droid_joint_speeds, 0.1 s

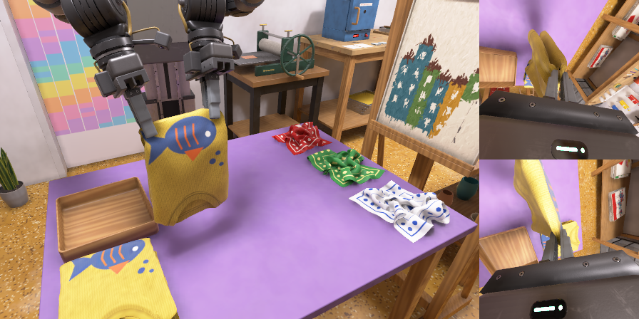R joints 116 19 -120 89 -49 8 -119, 661 -119 1103, 37 23 -90, 89 17 41, 7. L joints 108 3 -102 86 -73 -8 101, 625 7 1104, 46 -8 -89, 85 32 41, 7. Torso joints 789. Base. Camera 1167 -129 1335, -80 29 -52, 34 94 0

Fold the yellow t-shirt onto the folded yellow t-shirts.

[0.00, 0.00, 0.00, 0.00, 0.00, 0.00, 0.00, 0.95, 0.00, 0.00, 0.00, 0.00, 0.00, 0.00, 0.00, 0.94, 0.000, 0.000, 0.000, 0.00]
